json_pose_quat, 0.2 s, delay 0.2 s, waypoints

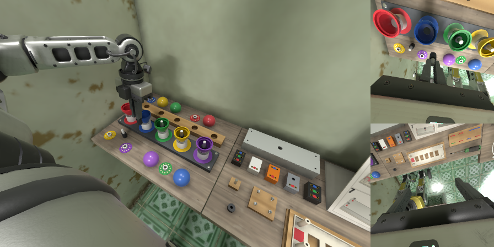R 265 -305 1211, 0 0 -100, 0 -100 0, 110. L 338 394 965, -17 0 -98, 0 -100 0, 9. Base. Head 33 46. Camera 107 44 1314, 58 38 -72, 55 -84 0
{"right": {"position": [0.265, -0.305, 1.211], "rotation": [0.000, 1.000, 0.000, 0.000], "gripper": 0.110}, "left": {"position": [0.338, 0.394, 0.965], "rotation": [0.002, 0.996, 0.000, -0.087], "gripper": 0.009}, "base": [0.000, 0.000, 0.000], "head": [0.578, 0.798]}

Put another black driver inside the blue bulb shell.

{"left": {"position": [0.384, 0.423, 0.970], "rotation": [0.000, 0.997, 0.004, -0.082], "gripper": 0.006}, "base": [-0.001, 0.000, 0.000], "head": [0.564, 0.796]}
